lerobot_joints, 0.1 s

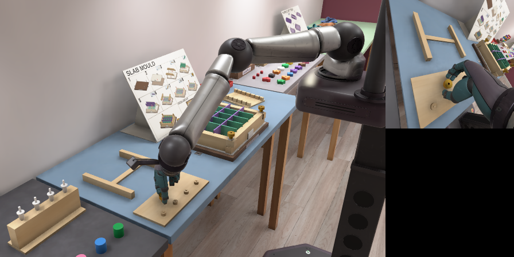R joints -46 93 54 48 87 -89 -39, 403 492 881, 0 1 -100, 70 -71 0, 33, tips 15 23 124, 24 71 125, 6 71 125, -10 40 66, -22 39 59. Torso joints 861. Base. Camera -125 1206 1524, 46 -77 -44, -86 -52 1
{"j1.pos": -45.6, "j2.pos": 93.4, "j3.pos": 54.4, "j4.pos": 48.1, "j5.pos": 87.2, "j6.pos": -89.3, "j7.pos": -38.8, "grip.pos": 35, "thumb_x.pos": 14.7, "thumb_y.pos": 22.7, "thumb_z.pos": 124.3, "index_x.pos": 23.8, "index_y.pos": 70.9, "index_z.pos": 125.0, "middle_x.pos": 6.2, "middle_y.pos": 70.8, "middle_z.pos": 125.2, "ring_x.pos": -9.8, "ring_y.pos": 40.4, "ring_z.pos": 66.1, "little_x.pos": -21.6, "little_y.pos": 39.5, "little_z.pos": 59.0, "t1.pos": 860.8, "forward.pos": 0.0, "left.pos": 0.0, "turn_left.pos": 0.0}

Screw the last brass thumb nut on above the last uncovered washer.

{"j1.pos": -45.4, "j2.pos": 93.2, "j3.pos": 54.4, "j4.pos": 48.5, "j5.pos": 87.2, "j6.pos": -89.3, "j7.pos": -38.7, "grip.pos": 34, "thumb_x.pos": 14.6, "thumb_y.pos": 22.8, "thumb_z.pos": 124.3, "index_x.pos": 23.7, "index_y.pos": 70.8, "index_z.pos": 124.9, "middle_x.pos": 6.2, "middle_y.pos": 70.7, "middle_z.pos": 125.3, "ring_x.pos": -9.9, "ring_y.pos": 40.4, "ring_z.pos": 65.9, "little_x.pos": -21.4, "little_y.pos": 39.1, "little_z.pos": 58.2, "t1.pos": 860.8, "forward.pos": -0.1, "left.pos": -0.1, "turn_left.pos": 0.0}
